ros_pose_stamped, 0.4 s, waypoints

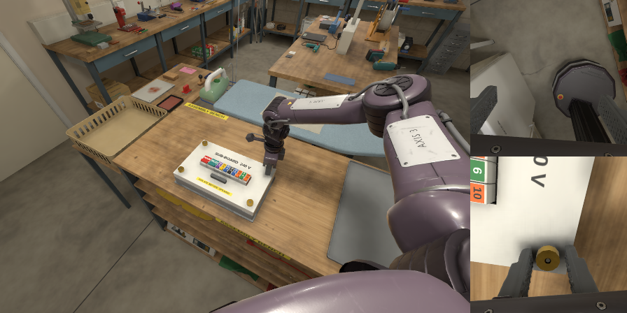R 550 -330 950, 0 0 -100, 82 -57 0, 34. L 367 430 1221, 0 0 -100, 22 -98 0, 110. Base. Head -21 49. Camera 129 -27 1596, 61 -23 -75, -35 -94 0
right_pose: {position: {x: 0.5500, y: -0.3300, z: 0.9498}, orientation: {x: -0.887, y: -0.463, z: 0.001, w: 0.000}}
right_gripper: {position: 0.0344}
left_pose: {position: {x: 0.3672, y: 0.4303, z: 1.2208}, orientation: {x: 0.994, y: 0.110, z: -0.001, w: 0.001}}
left_gripper: {position: 0.1100}
base: {forward: 0.0000, left: 0.0000, turn_left: 0.000}
head: {pan: -0.359, tilt: 0.850}

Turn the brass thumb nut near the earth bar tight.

right_pose: {position: {x: 0.5500, y: -0.3299, z: 0.9500}, orientation: {x: -0.839, y: -0.545, z: -0.002, w: 0.003}}
right_gripper: {position: 0.0154}
left_pose: {position: {x: 0.3673, y: 0.4301, z: 1.2207}, orientation: {x: 0.994, y: 0.107, z: -0.002, w: 0.002}}
base: {forward: -0.0002, left: 0.0001, turn_left: 0.000}
